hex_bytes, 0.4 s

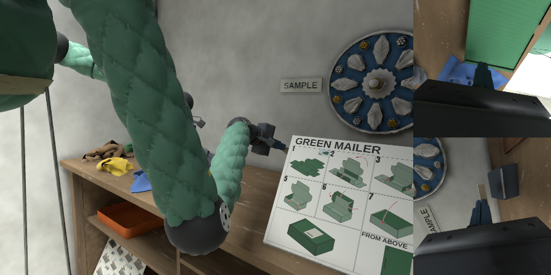R 282 193 1047, 82 36 45, -26 93 -26, 0. L -93 241 1084, 0 100 0, -65 0 -76, 0. Base. Camera 379, 0 15 99, 100 -1 0

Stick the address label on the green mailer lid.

7349AC3AF83C7867E7FFF7FF8067FB800800800FFC800800800
